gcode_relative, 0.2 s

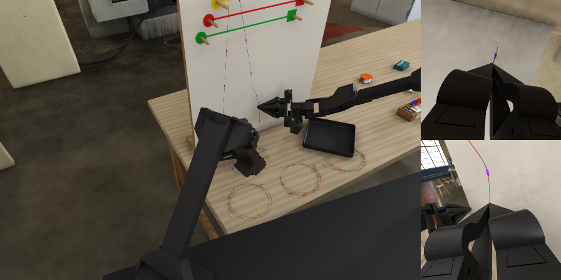R 540 43 908, 49 87 -11, 87 -47 11, 0. L 524 192 840, 97 17 -19, -16 98 7, 0. Camera -156 424 1476, 71 -20 -67, -31 -95 -5

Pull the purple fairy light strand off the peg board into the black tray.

T2 G91 G1 X-8.0 Y12.9 Z2.4 A1.9 B0.4 C1.3 S0.0
